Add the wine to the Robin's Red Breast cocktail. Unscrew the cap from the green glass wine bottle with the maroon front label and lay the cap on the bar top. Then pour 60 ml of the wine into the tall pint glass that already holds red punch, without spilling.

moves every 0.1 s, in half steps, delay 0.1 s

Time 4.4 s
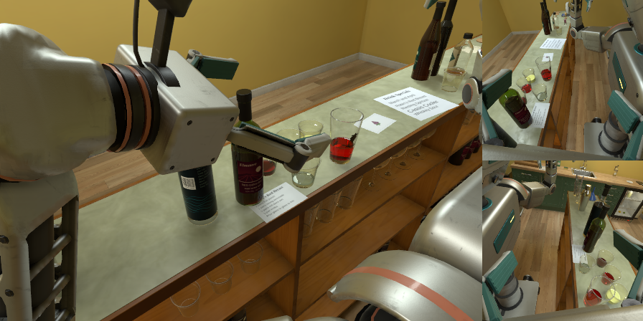C536 R606546414421535449439466571144e668606458 L507546333564534569562530427144e447605274

hold
R497500500
R491500502499502499500
R479500503497504497500
R462502505495508494500
R443504506493512493500e489492502
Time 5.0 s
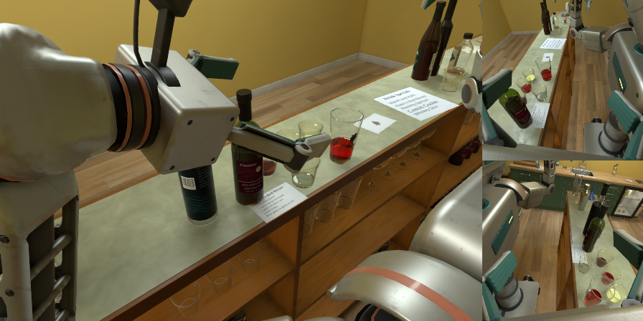C536 R603546415421536450439468573144e667605458 L507546333564534569562530427144e447605274

R426506508491516490500e484490504
R410508509488518490500e479486503
R398514510486520488500e476484503
R384518509486524488500e476482503
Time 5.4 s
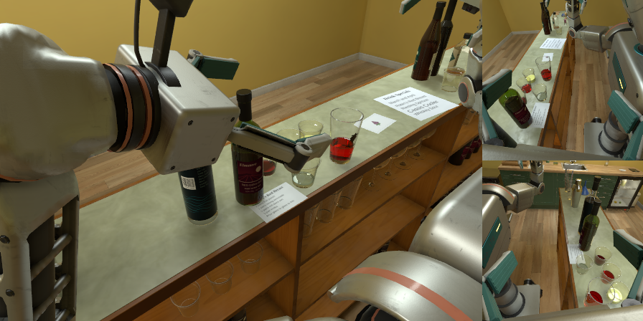C536 R589547416419538456445476580144e663603459 L507546333564534569561530427144e447605274

R374526507488528487500e470476503
R365532507488530487500e466478504
R360540504488530487500e460474501
R356548499488530490500e463476501
